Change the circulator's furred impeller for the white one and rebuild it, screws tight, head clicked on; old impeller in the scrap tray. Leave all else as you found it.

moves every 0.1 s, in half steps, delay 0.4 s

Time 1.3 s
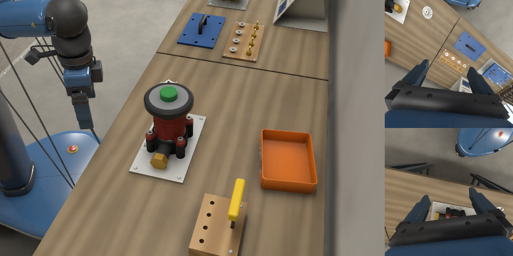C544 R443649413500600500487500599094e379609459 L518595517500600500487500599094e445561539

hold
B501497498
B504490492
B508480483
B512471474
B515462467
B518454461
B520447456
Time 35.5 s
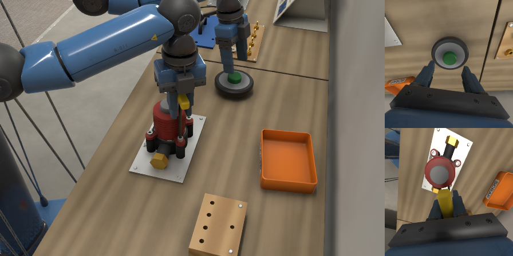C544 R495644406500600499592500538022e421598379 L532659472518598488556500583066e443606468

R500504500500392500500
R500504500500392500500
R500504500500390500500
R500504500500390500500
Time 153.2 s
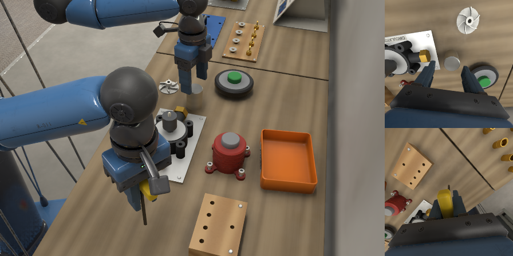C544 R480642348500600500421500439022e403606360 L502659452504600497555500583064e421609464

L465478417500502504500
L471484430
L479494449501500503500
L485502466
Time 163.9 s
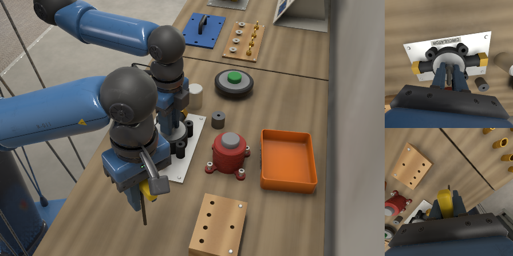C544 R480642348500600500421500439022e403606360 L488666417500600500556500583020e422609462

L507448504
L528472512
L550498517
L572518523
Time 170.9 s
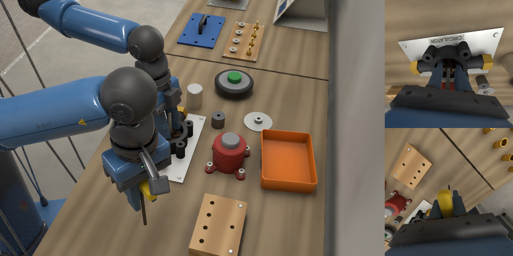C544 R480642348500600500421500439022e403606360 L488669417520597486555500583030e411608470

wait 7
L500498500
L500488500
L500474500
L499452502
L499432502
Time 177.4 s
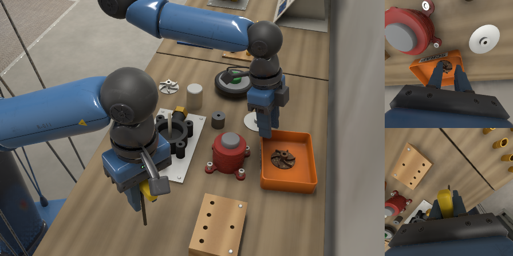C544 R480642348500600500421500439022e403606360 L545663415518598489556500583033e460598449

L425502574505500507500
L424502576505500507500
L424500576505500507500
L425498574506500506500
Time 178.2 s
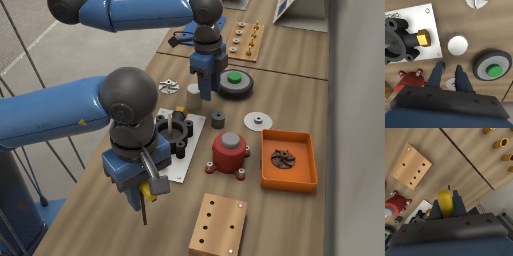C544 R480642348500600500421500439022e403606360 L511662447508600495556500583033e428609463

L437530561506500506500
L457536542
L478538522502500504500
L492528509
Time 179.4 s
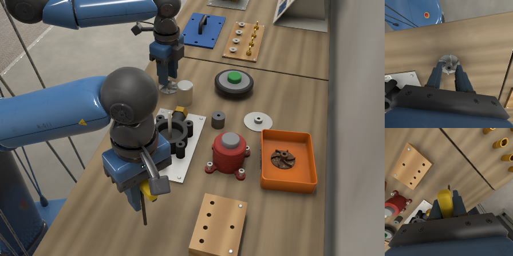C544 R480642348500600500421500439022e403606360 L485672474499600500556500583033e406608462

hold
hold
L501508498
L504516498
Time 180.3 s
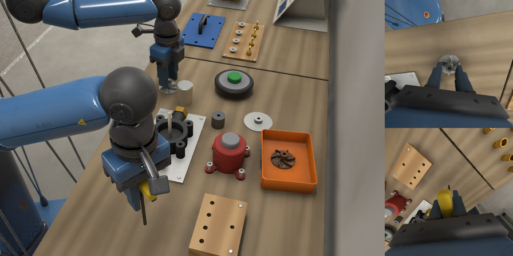C544 R480642348500600500421500439022e403606360 L485674473499600500556500583033e406608463

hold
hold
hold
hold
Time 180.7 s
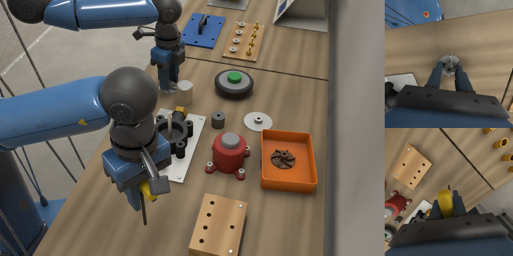C544 R480642348500600500421500439022e403606360 L485676473500600500556500583033e407608463

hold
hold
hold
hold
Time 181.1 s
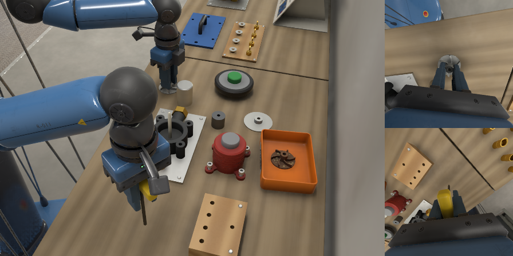C544 R480642348500600500421500439022e403606360 L485676473500600500556500583016e406608463

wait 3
L498490499
L499478497
L500466484
L500456463
L502452441
L504454421
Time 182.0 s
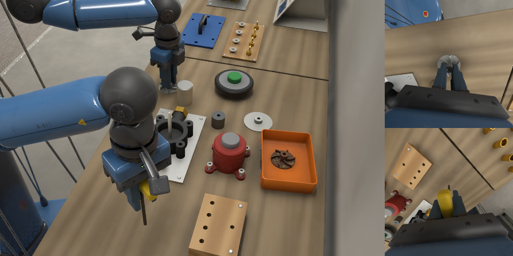C544 R480642348500600500421500439022e403606360 L485675473500600500556500583016e406608463

L504456412497500501500
L504456410
L505454411
L505454411
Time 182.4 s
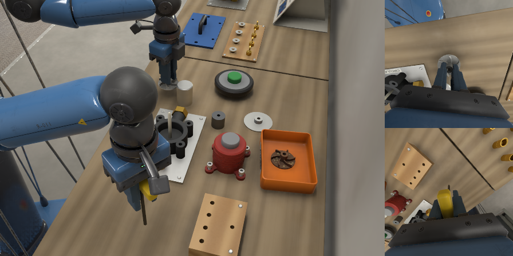C544 R480642348500600500421500439022e403606360 L485666465500600501556499583016e405608464

L504456410
L504458410
L506462413
L505470420
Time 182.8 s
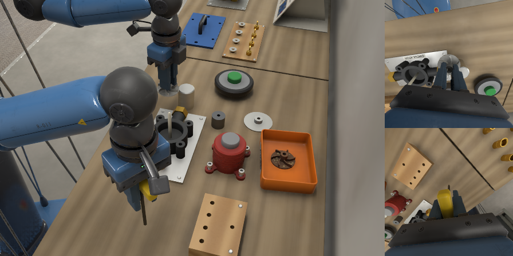C544 R480642348500600500421500439022e403606360 L486656446500600500556499583016e410609467

L503490439
L501508462
L501512482
L500510496
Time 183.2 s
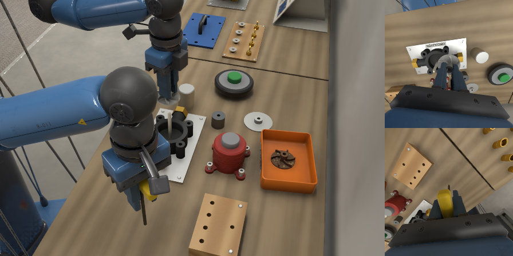C544 R480642348500600500421500439022e403606360 L487648429501600500556500583016e420609464

hold
hold
hold
L501510498
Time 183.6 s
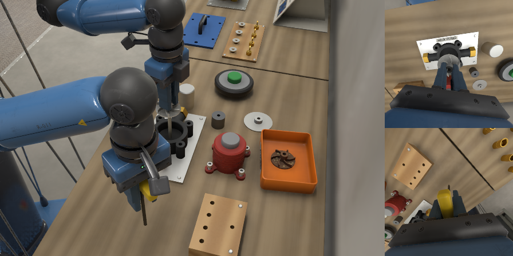C544 R480642348500600500421500439022e403606360 L488647417500600500556500583016e424609461

L504524498
L503544499
L500560500
L500568500
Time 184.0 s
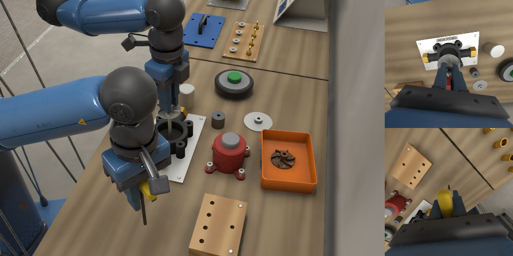C544 R480642348500600500421500439022e403606360 L488648417500600500556500583016e424609461

L500564500
L500548500
L500532500
L500520500
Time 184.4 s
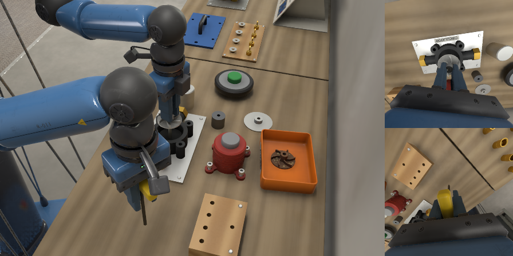C544 R480642348500600500421500439022e403606360 L488657417500600500556500583016e423609461

L500510500
L500504500
hold
hold
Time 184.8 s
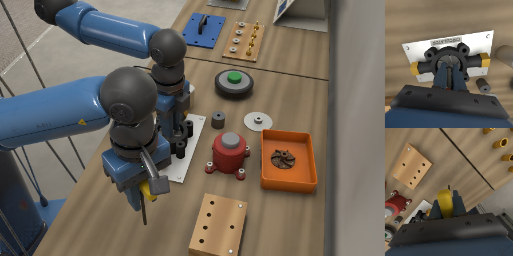C544 R480642348500600500421500439022e403606360 L488668417500600500556500583016e422609462

L500504500500500500516
hold
hold
hold
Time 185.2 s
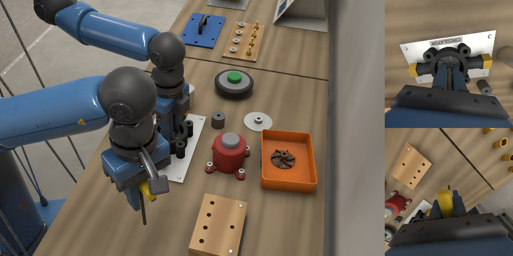C544 R479642348500600500421500439022e403606360 L488670417501600500556500583016e422609462

hold
L500498500
L500492500
L498480499
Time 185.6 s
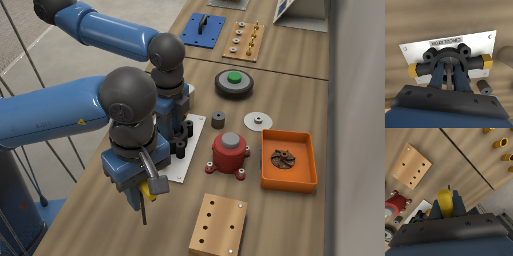C544 R479642348500600500421500439022e403606360 L488670417501600500556500583032e422609462

L497460501
L499438502
L500428500
L500428500
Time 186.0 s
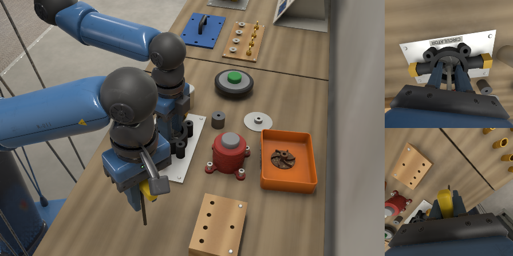C544 R480642348500600500421500439022e403606360 L489669417501600500556500583032e422609462

L508442502
L521466508
L540492514502500501508
L563514523
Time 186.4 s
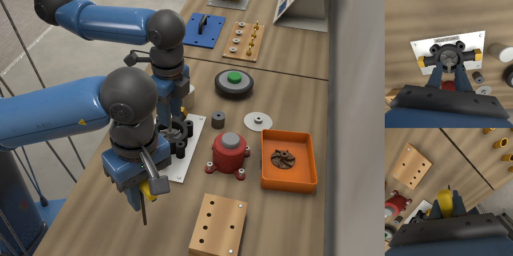C544 R480642348500600500421500439022e403606360 L488656417501600500556500583032e422609462

L581528528
L588536532
L592538532
L594538533
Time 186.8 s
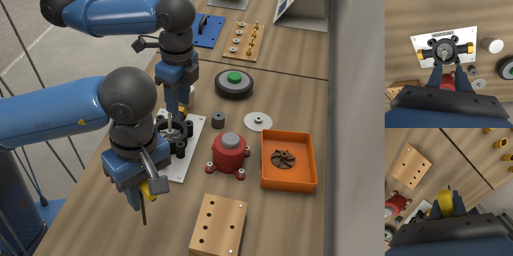C544 R479642348500600500421500439022e403606360 L495650419500600500556500583032e427609459

L592538532
L592538532
L592538532
L589536533
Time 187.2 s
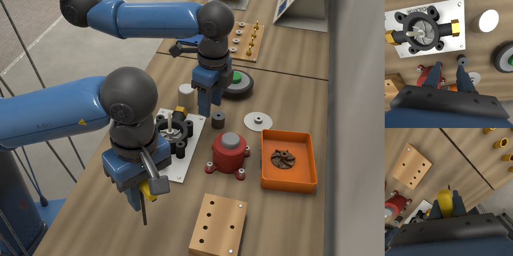C544 R480642348500600500421500439022e403606360 L515658426500600500556500583040e439606456

L575534527
L556532519
L533524510
L515514506
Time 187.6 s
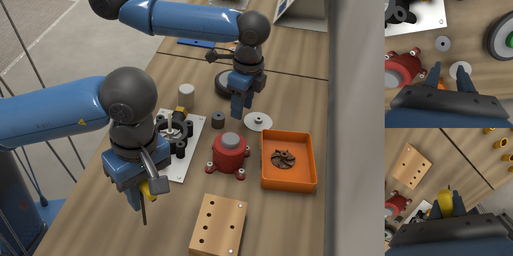C544 R480642348500600500421500439022e403606360 L535667434500600500556500583040e456600454

L503508502
hold
hold
hold
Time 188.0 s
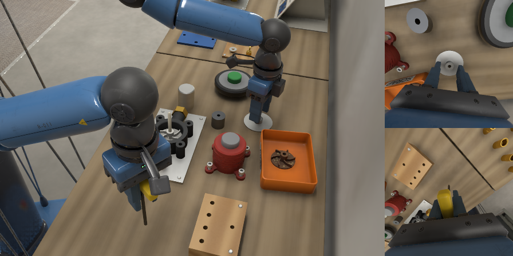C544 R480642348500600500421500439022e403606360 L545673437500600500556500583040e470593453

L500506500
L498512499
L498514499
L500514500
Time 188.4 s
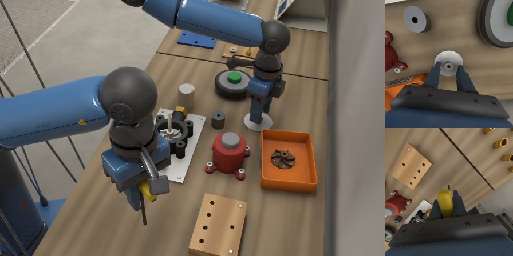C544 R480642348500600500421500439022e403606360 L546674438500600500556500583040e471592453

L500512500
L500508500
hold
hold
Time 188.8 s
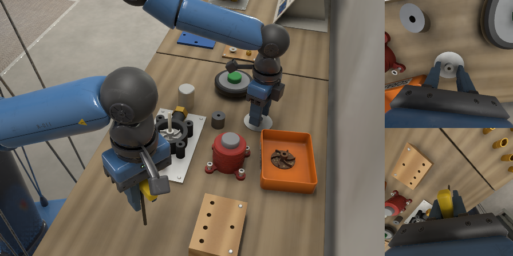C544 R480642348500600500421500439022e403606360 L545676437500600500556500583040e471591453

L499500502500500500460
hold
hold
hold
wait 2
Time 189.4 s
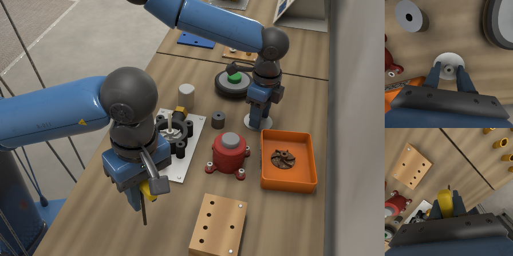C544 R480642348500600500421500439022e403606360 L546678438500600500556500583040e472591453

hold
hold
hold
hold
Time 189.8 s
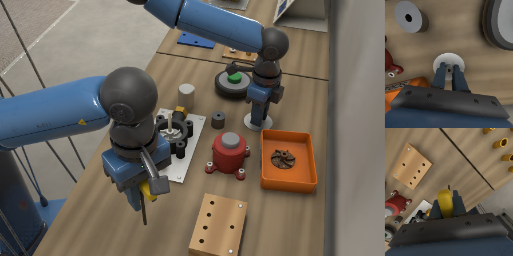C544 R480642348500600500421500439022e403606360 L546678438500600500556500583020e472591453

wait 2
L498488499
L497476498
L481464493
L460454486
L434450478
L419452472
L410456469499500502500
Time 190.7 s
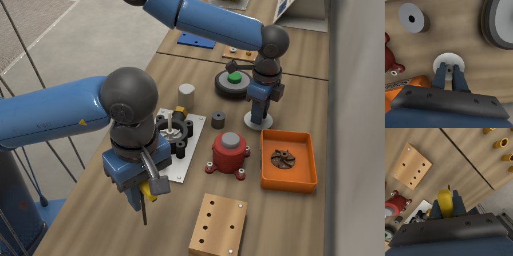C544 R480642348500600500421500439022e403606360 L545676438500600500556500583020e471592453

L410458469
L410458469
L410458469
L410456469
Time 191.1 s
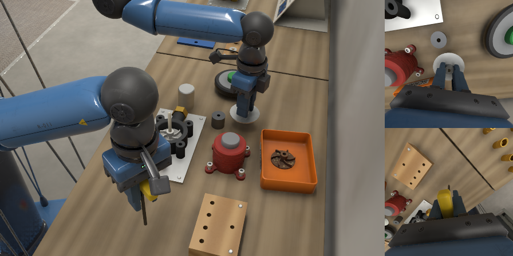C544 R480642348500600500421500439022e403606360 L533665433501600500556499583020e455601454

L410458469
L411462470
L419472472
L439490478
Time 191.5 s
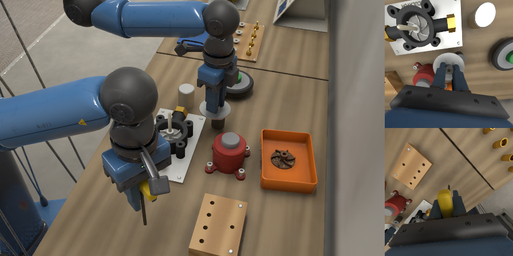C544 R480642348500600500421500439022e403606360 L515657427500600500556500583020e439606456

L458506485
L477514491
L493512496
hold
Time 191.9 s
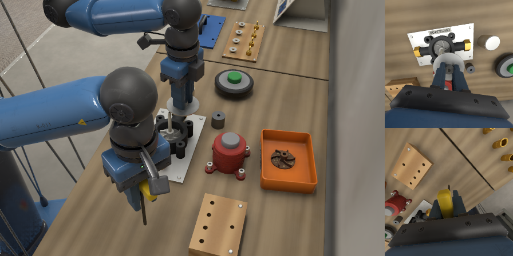C544 R480642348500600500421500439022e403606360 L496648420500600500556500583020e427608459

hold
hold
L500508500
L500518500
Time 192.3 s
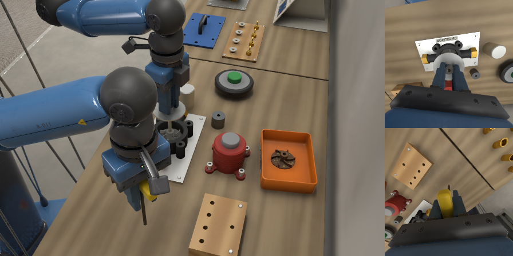C544 R480642348500600500421500439022e403606360 L488650417500600500556500583020e424609461

L499534502
L500546500
L500550500
L500544500
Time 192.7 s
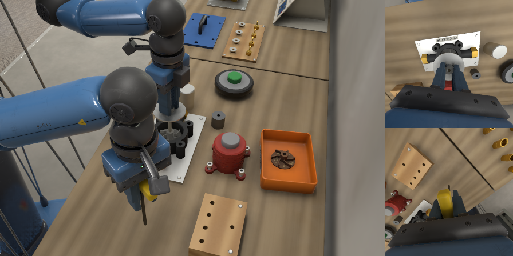C544 R480642348500600500421500439022e403606360 L488651417500600500556500583020e424609461

L500532500
L500520500
L498512499
L498506499
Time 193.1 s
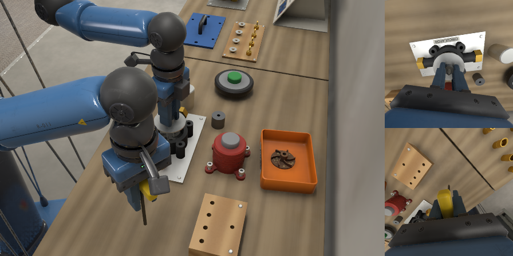C544 R480642348500600500421500439022e403606360 L488659417500600500556500583020e422609462

L500502500
hold
hold
L500502500500500500520
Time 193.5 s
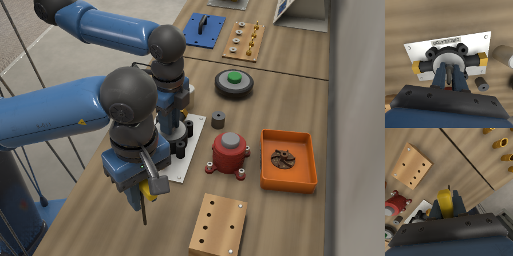C544 R480642348500600500421500439022e403606360 L488666417500600500556500583020e422609462

hold
hold
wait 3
L500494500
L499484502
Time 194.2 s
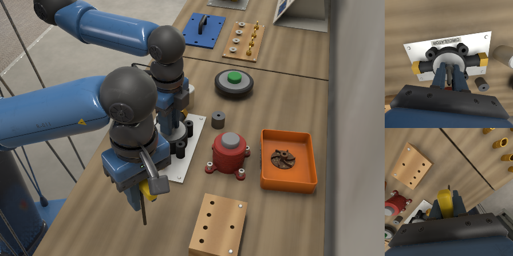C544 R480642348500600500421500439022e403606360 L488666417500600500556500583020e422609462

L499464502
L500444500
L500436500
L500440500
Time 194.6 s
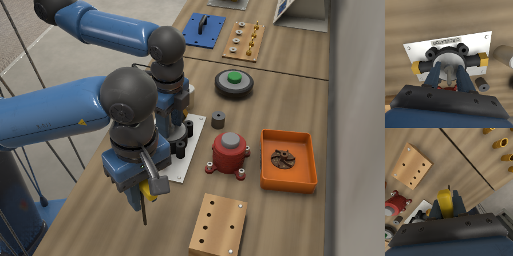C544 R480642348500600500421500439022e403606360 L488666417500600500556500583040e422609462

L509456505500498500500
L524480514500496500500
L542504524499494502514
L559522534499492502500
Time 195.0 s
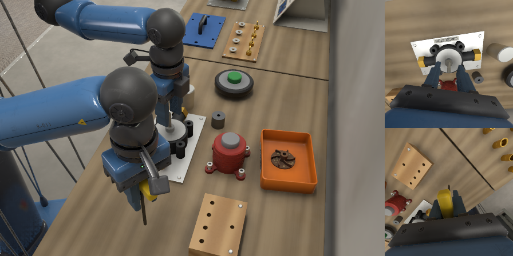C544 R480642348500600500421500439022e403606360 L488655417500600500556500583040e423609462

L574532540500490500500
L579538543501488498500
L576542544501488498500
L571546541501490498500
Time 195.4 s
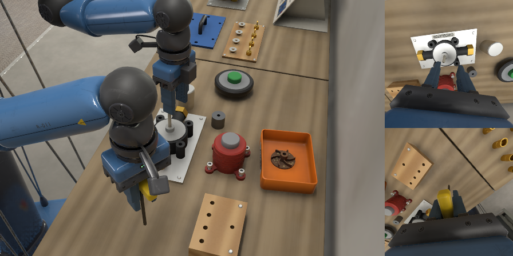C544 R479642348500600500421500439022e403606360 L493650420500600500553500585040e426609460

L557546533501492498500
L536542521
L517532510500498500500
L505518503
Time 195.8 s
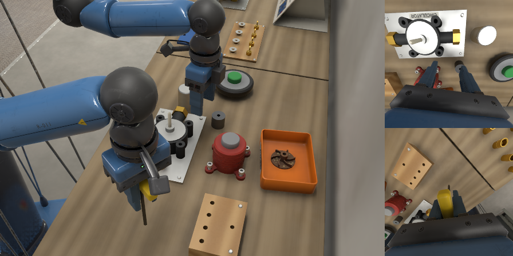C544 R480642348500600500421500439022e403606360 L510658429500600500546501589054e435607458

L502508501
hold
hold
hold
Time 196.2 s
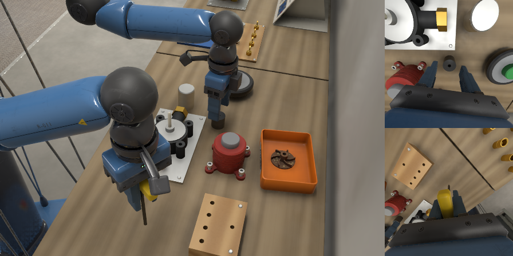C544 R480642348500600500421500439022e403606360 L519668435499600500543501590054e442606457

L498510499
L498520499
L497526501
L499528502
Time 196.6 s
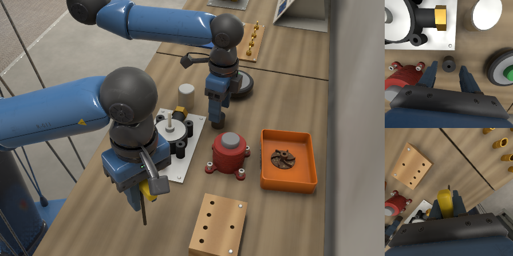C544 R480642348500600500421500439022e403606360 L519669435500600500542500591054e442606457

L499522502
L500512500
hold
hold
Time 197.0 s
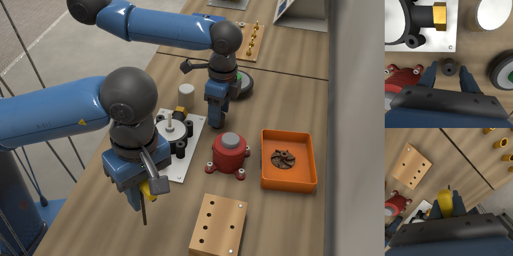C544 R480642348500600500421500439022e403606360 L519673435500600500542500591054e442606457

L500498500501500498460
L500500500501500498460
L500500500500500500460
hold
